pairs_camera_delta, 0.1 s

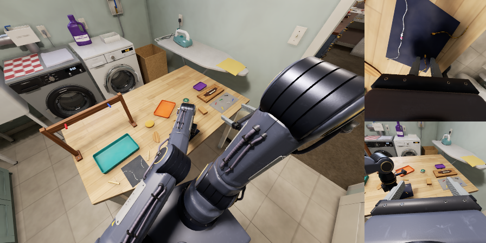R 240 -44 614, -44 -47 77, 86 -46 21, 110. L 22 95 813, -2 67 74, 93 28 -23, 26. Camera 716, 0 -63 -77

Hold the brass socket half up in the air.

R: position x=+0 y=+0 z=+0 rotation rx=+0.1 ry=+0.0 rz=+0.0 | L: position x=+0 y=+3 z=+3 rotation rx=+0.1 ry=+0.1 rz=+0.1
